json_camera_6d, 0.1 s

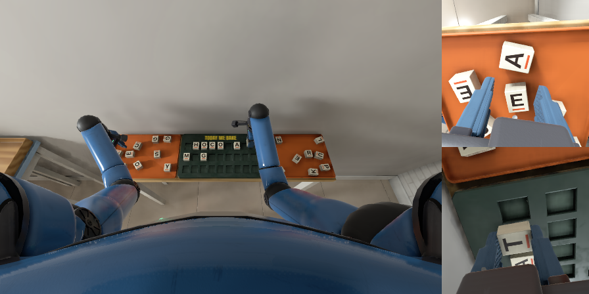R 149 -28 868, 1 47 88, 1 88 -47, 37. L -501 21 855, 1 47 88, 23 -86 46, 50. Base. Head 0 62. Camera 821, 0 -47 -88
{"right": {"position": [0.149, -0.028, 0.868], "rotation": [1.000, -0.017, 0.000, 0.015, 0.884, -0.468], "gripper": 0.037}, "left": {"position": [-0.501, 0.021, 0.855], "rotation": [-0.973, -0.197, 0.116, 0.229, -0.859, 0.459], "gripper": 0.050}, "base": [0.000, 0.000, 0.000], "head": [-0.001, 1.082]}

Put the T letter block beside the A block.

{"right": {"position": [0.131, -0.026, 0.868], "rotation": [1.000, -0.003, 0.004, 0.005, 0.884, -0.468], "gripper": 0.028}, "left": {"position": [-0.528, 0.019, 0.858], "rotation": [-0.969, -0.217, 0.115, 0.246, -0.858, 0.451], "gripper": 0.050}, "base": [0.000, 0.000, 0.000], "head": [-0.001, 1.082]}
